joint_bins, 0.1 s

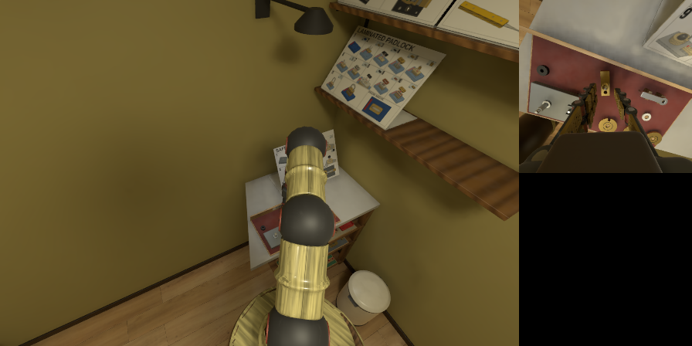R joints 57 47 28 75 0 30 -56, 379 -539 76, 0 0 -100, -2 -100 0, 36. Torso joints 410. Base. Camera 29 120 1084, 45 -54 -71, -77 -64 0

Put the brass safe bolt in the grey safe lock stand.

128 129 129 127 128 125 129 70 128 128 128 128
